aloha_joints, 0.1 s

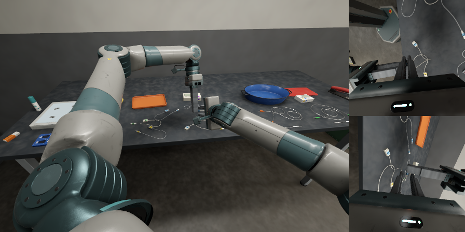R joints 81 -15 -90 79 -140 45 -41, 596 434 964, 42 74 -53, 24 47 85, 24. L joints 107 61 -112 77 124 -92 -16, 579 456 967, -21 -38 -90, 44 78 -44, 7. Torso joints 651. Camera 112 70 1390, 52 60 -61, 76 -65 0
[1.872, 1.072, -1.950, 1.347, 2.170, -1.614, -0.281, 0.05, 1.420, -0.262, -1.570, 1.371, -2.445, 0.790, -0.714, 0.19, 0.651]

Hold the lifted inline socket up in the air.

[1.872, 1.071, -1.950, 1.347, 2.170, -1.614, -0.281, 0.00, 1.422, -0.265, -1.572, 1.365, -2.442, 0.789, -0.718, 0.19, 0.651]
